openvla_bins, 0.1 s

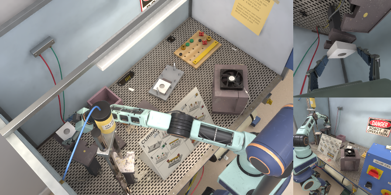R -382 162 1629, -68 38 63, 1 86 -51, 111. Base. Camera 1746, -9 -51 -86

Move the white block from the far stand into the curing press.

132 123 126 128 128 128 187 128 128 128
